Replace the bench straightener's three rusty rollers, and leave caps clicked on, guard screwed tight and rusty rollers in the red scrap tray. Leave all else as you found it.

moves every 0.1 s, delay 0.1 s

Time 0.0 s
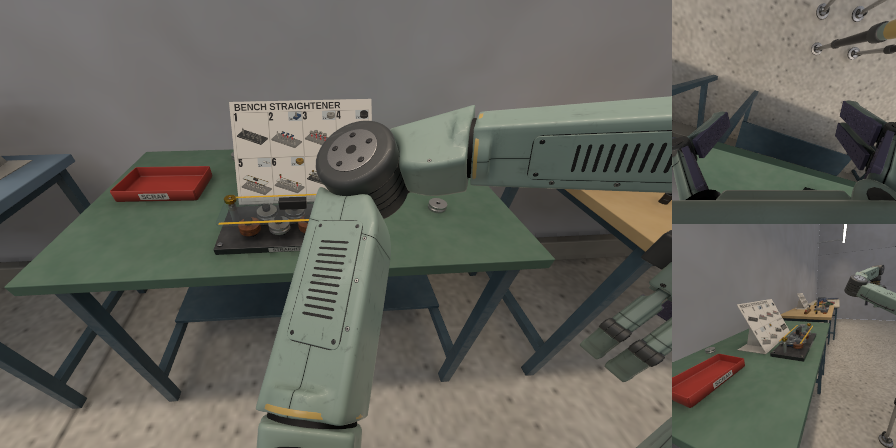C540 R589578288500600500409500458120e509542322 E475540

hold
B503501498
B509504494
B519508489
B530513483
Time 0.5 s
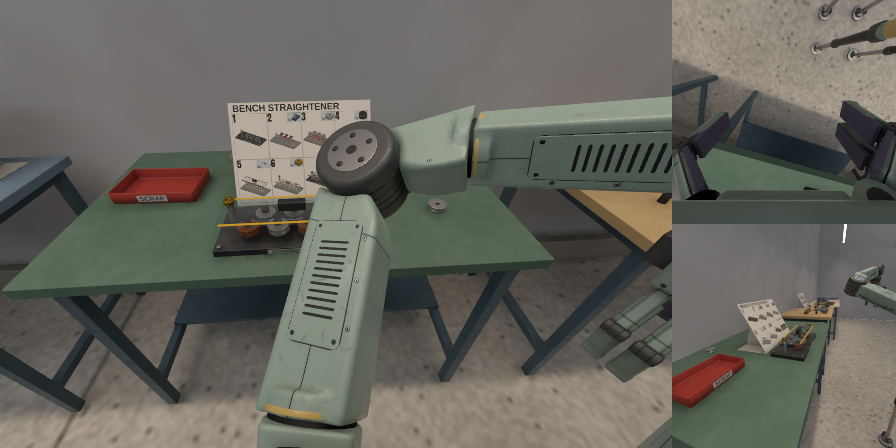C540 R589578289500600500409500458120e509542321 E475540

B539517477
B547520472
B554523468
B559524465
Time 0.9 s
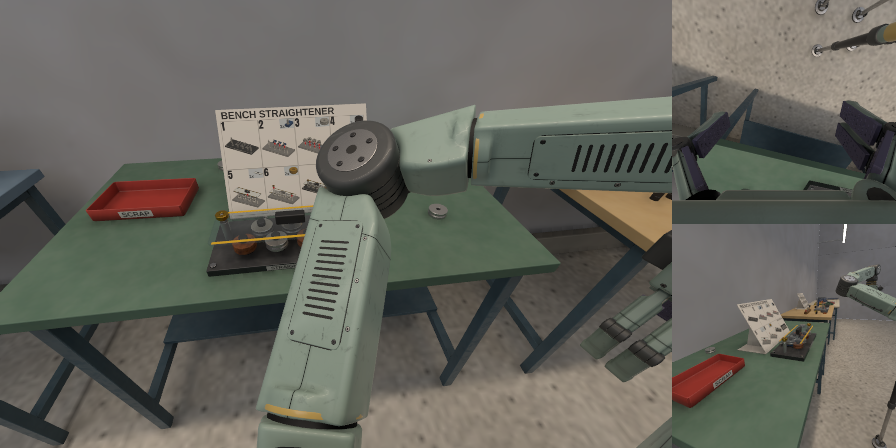C540 R589578289500600500409500458120e509542320 E475540

B563526463
B565527461
B566527461
B567527460
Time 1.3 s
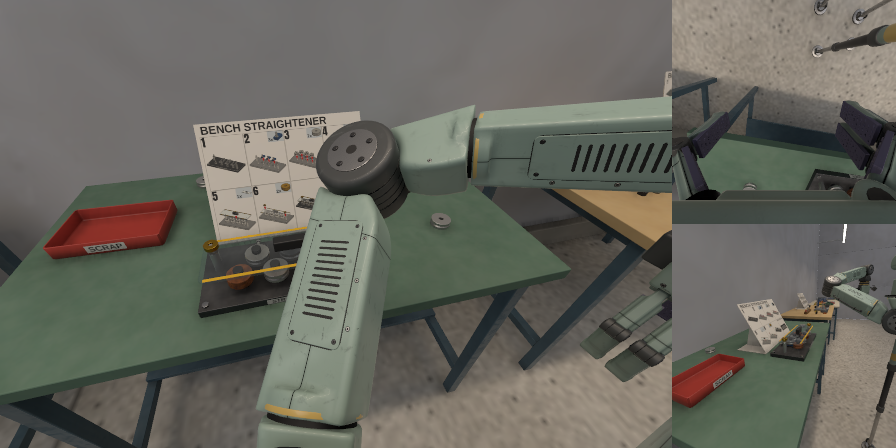C540 R589578289500600500409500458120e510541319 E475540

B566526462
B559524465
B554522468
B548520471
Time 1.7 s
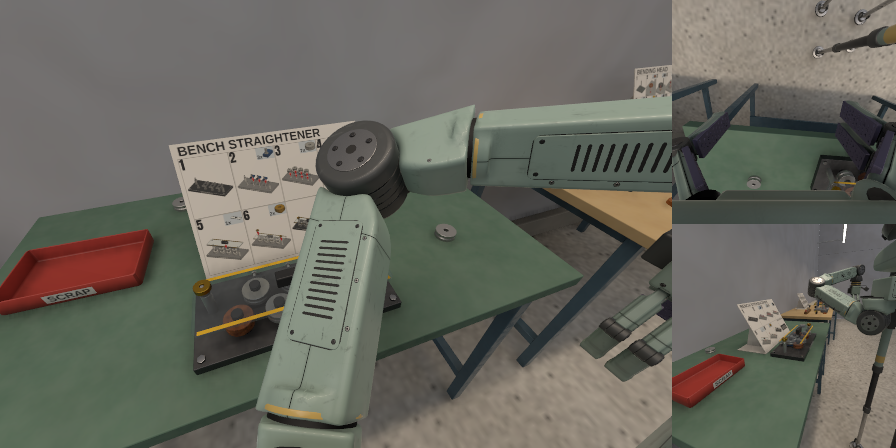C540 R589578289500600500409500458120e509542320 E475540

B541517476
B531513482
B521510487
B511505493
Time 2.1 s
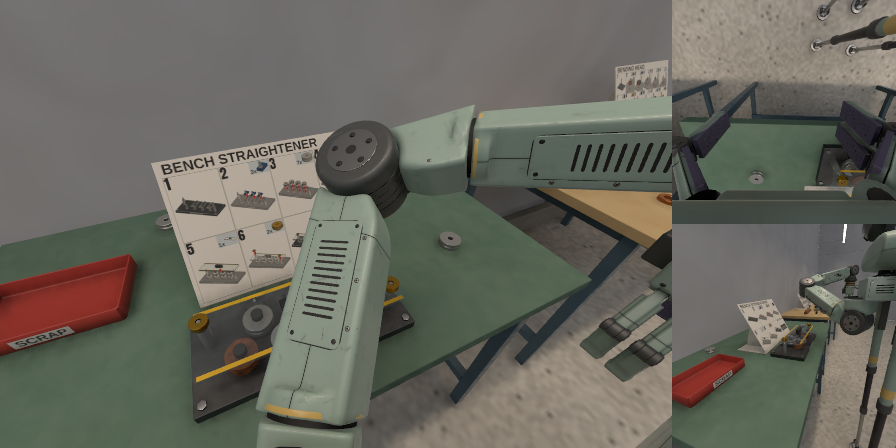C540 R589578288500600500409500458120e509541322 E475540

hold
hold
hold
hold
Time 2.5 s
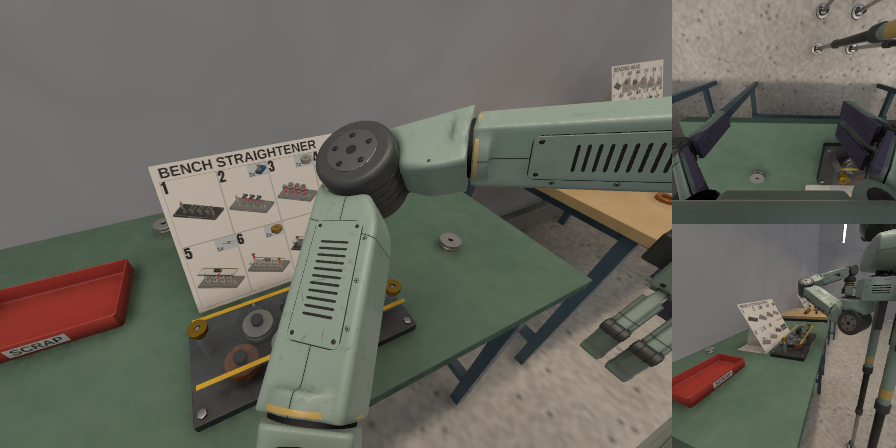C540 R589578288500600500409500458120e508542322 E475540

hold
hold
E503502
E521510
E547523
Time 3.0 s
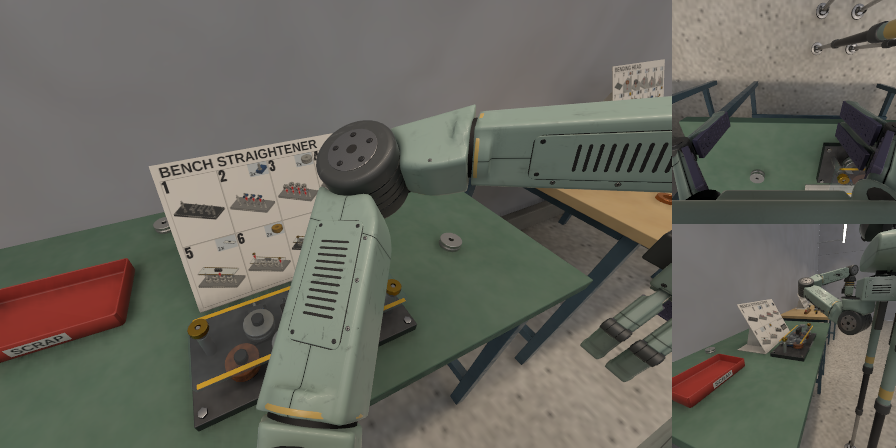C540 R589578288500600500409500458120e509541322 E475540

E569534
E571535
E552525
hold
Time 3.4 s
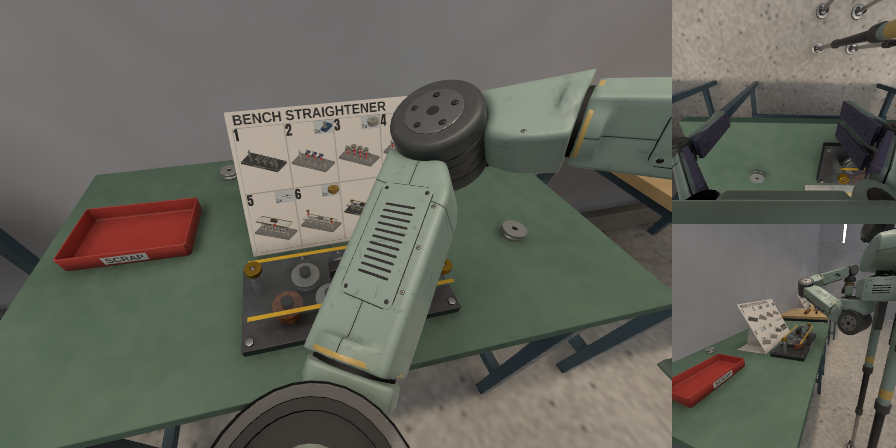C548 R603575263500600500401500484120e535538317 E491548

hold
hold
hold
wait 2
R495497506500502500460
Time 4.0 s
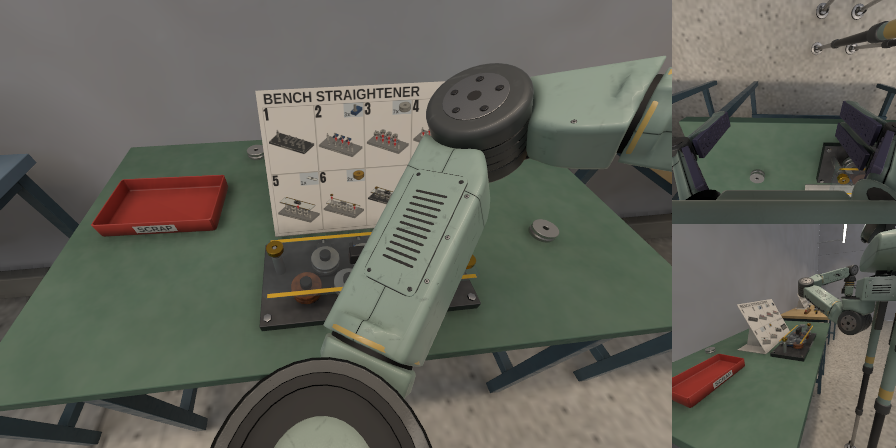C549 R604574259500600500401500488120e539538316 E493549

R488495514500505500460
R478498525500508500460
R470503533500510500500
R465508540500511500500
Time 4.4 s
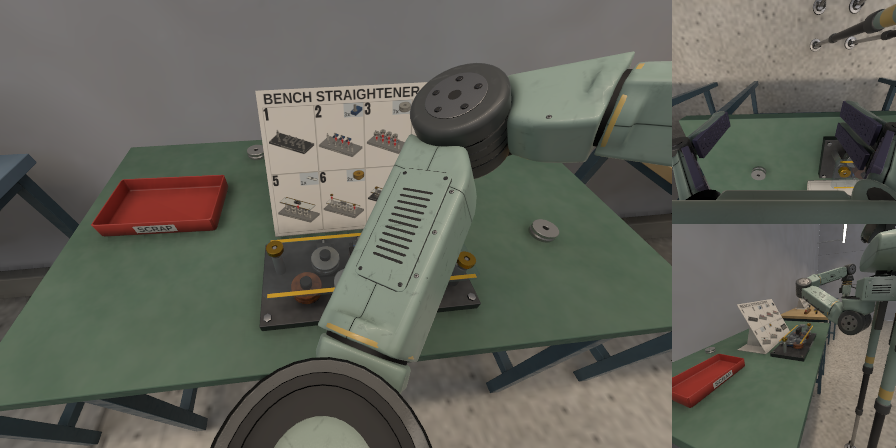C549 R600573264500600500400500495120e533539319 E493549

R464510541500512501500e450510520
R463512542500513501500e445506516
R463511540500512501460e443501510
R464512540500512501460e442500505
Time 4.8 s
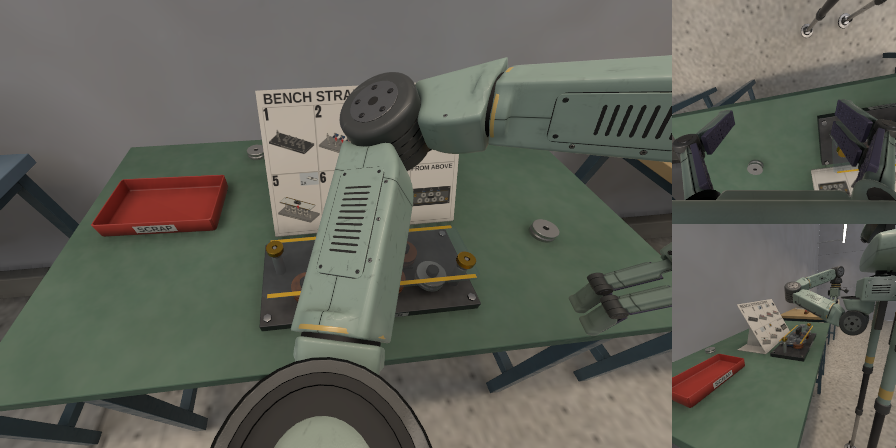C549 R585577281501600500401501512108e513545328 E493549

R464512541501512501460e443502502
R463513541501512501460e444504499
R464513541500512501460e446506497
R466514538500512501466e450504493
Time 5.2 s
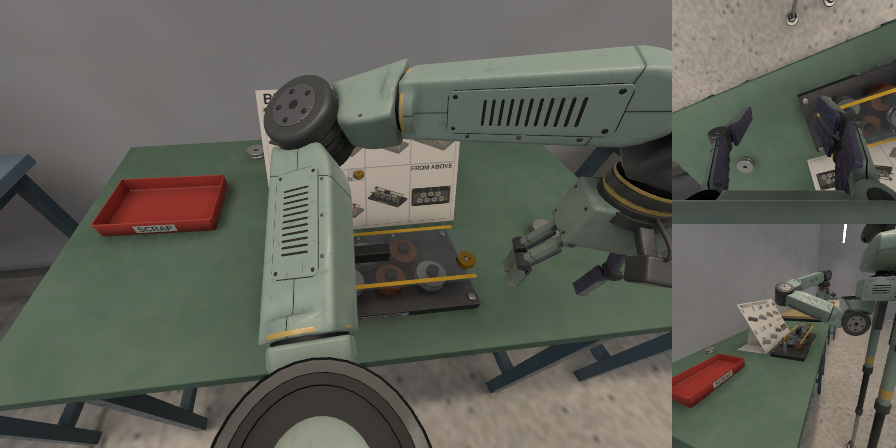C549 R569583299500600500405501531068e484547329 E493549

R469516535500511501500e456504491
R477516526501509500500e469508494
R486514517501506500500e482511498
R494508507e493507500
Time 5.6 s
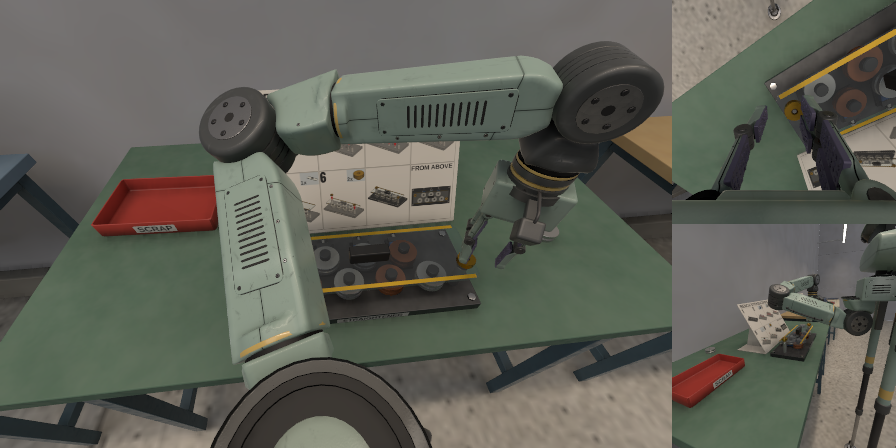C549 R558589311500600499410501543038e472549327 E493549

Re499502500
hold
R500500500500500500500
R500500500
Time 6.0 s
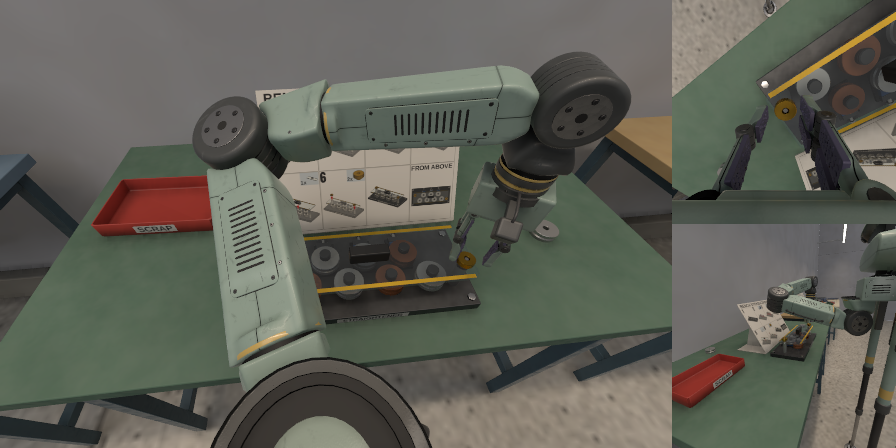C549 R557591313500600500411500545038e470551327 E493549

R500501500
R500504501500502500500e499496498
R500508502500504500500e497497498
R500511502500504500500e496495497
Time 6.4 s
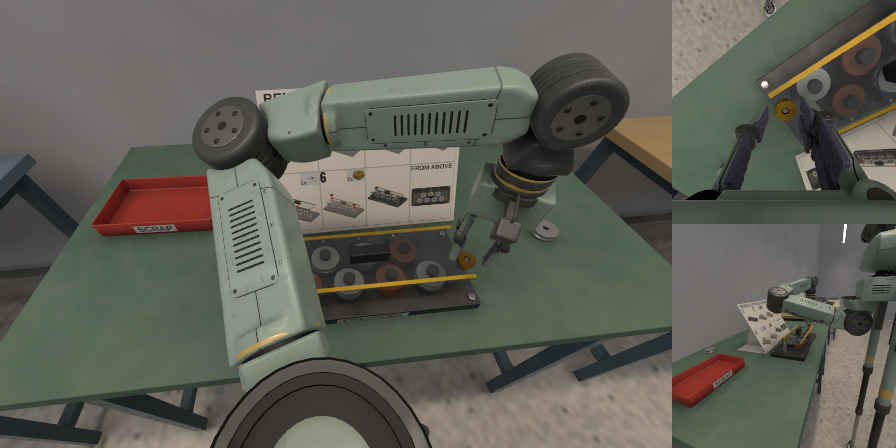C549 R557591313500600500411500546038e469551327 E493549

R500512501e496495497
R500510500
R500506500
hold
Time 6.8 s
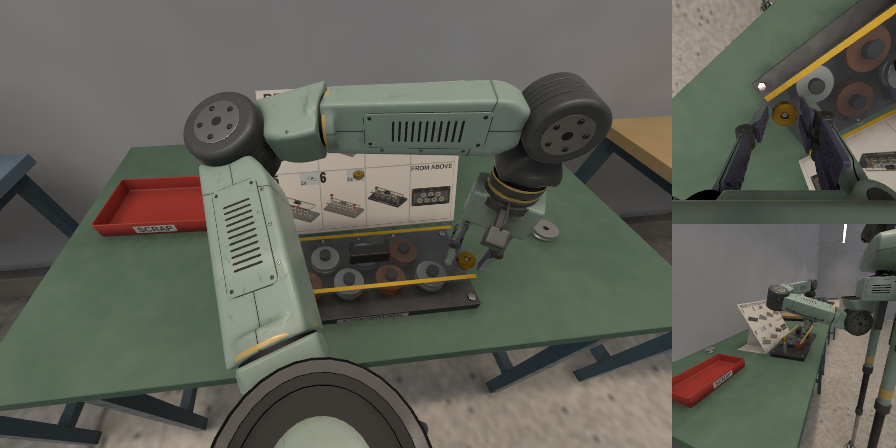C549 R557596314500600500413500549038e468549326 E493549

hold
R500500500500500500480
hold
hold
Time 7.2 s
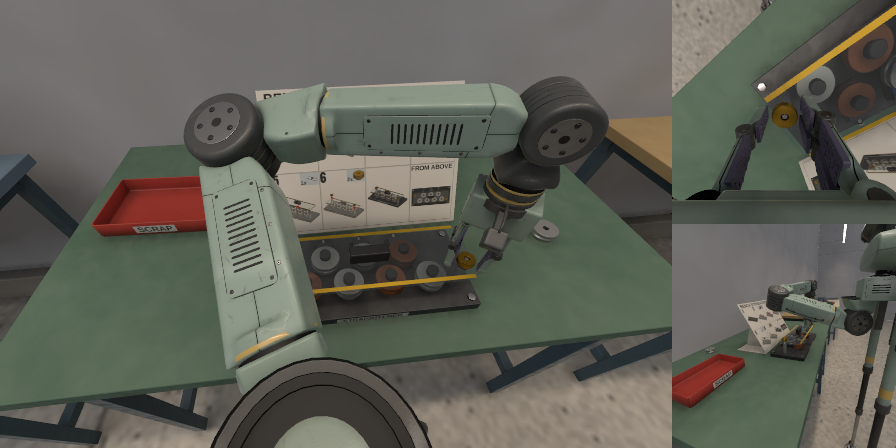C549 R557596314500600500413500549038e468549326 E493549

hold
hold
hold
hold
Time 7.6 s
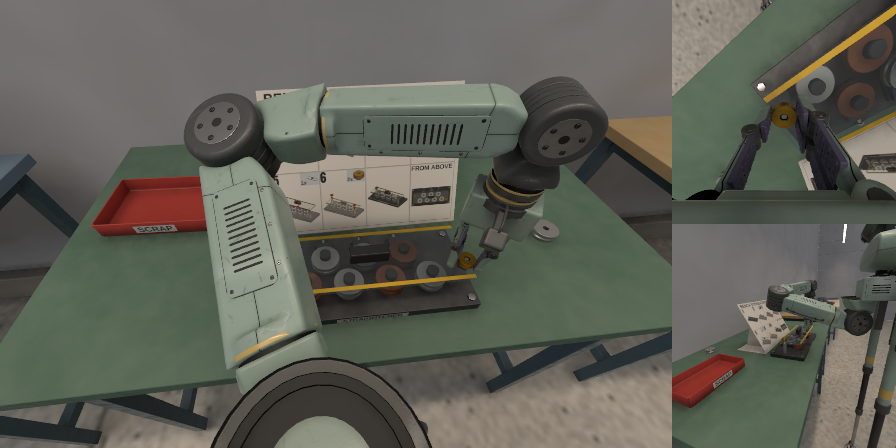C549 R556596314500600500413500549028e468549326 E493549

hold
R500500500500496500500
R500500500500477500500
R500500500500456500500
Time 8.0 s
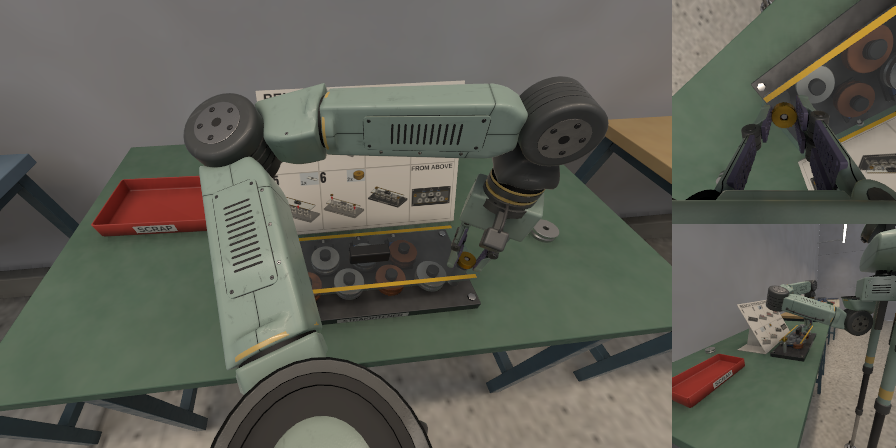C549 R556596314500600500412500548028e468549326 E493549

R500500500500444500500e497483492
R500500500500441500500e498489495
R500500500500442500500e500500500
R500500500500442500500e499496498
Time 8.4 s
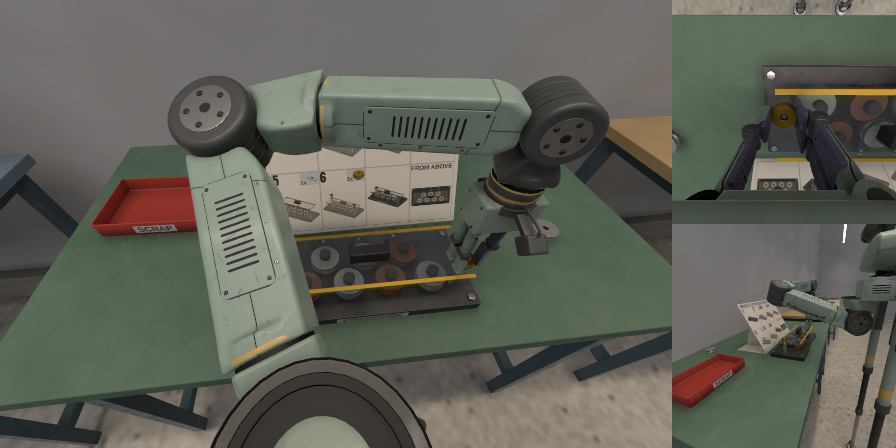C549 R557596314500600500402500480028e467543323 E493549

R499500500500440500500e499501500
R499500499500441500500e499498499
R499500499500441500500e499501500
R499500499500442500500e500502501
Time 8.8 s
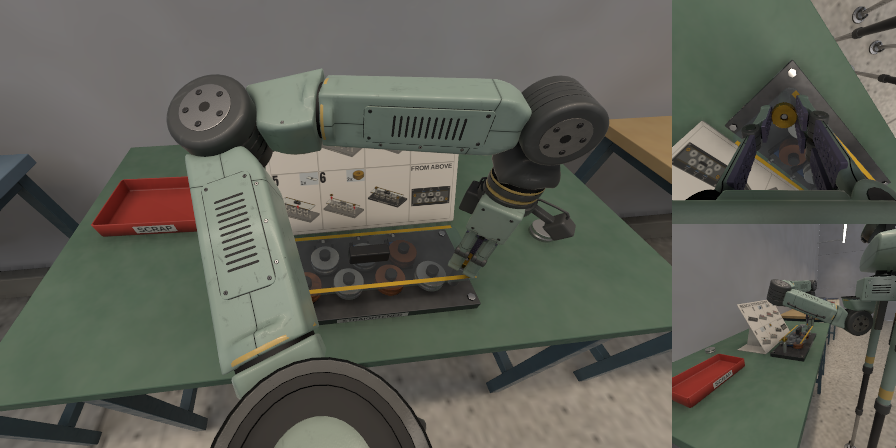C549 R557596314500600500458500409028e467543323 E493549

R499500499500442500500e499500500
R499500499500440500500e500502501
R499500498500442500500e500501500
R499500498500441500500e500502500
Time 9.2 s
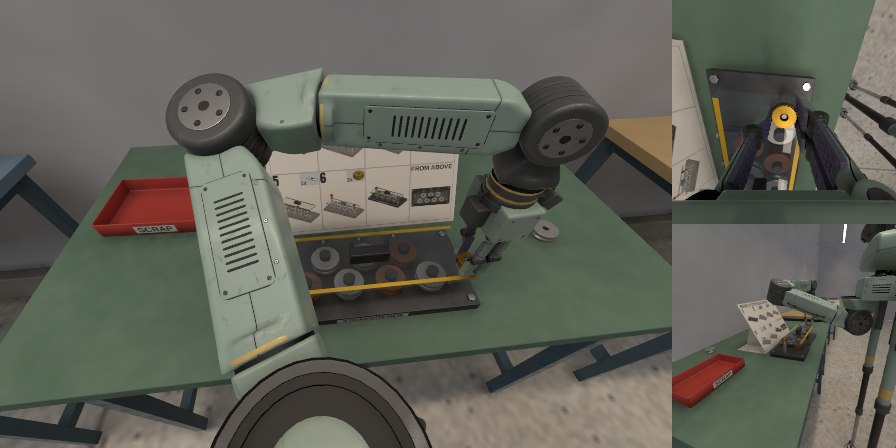C549 R557597314500600500528500404028e467543323 E493549

R499500498500442500500e500496498
R499500498500442500500e500498499
R499500498500443500500e501501501
R500500498499441500500e501499500
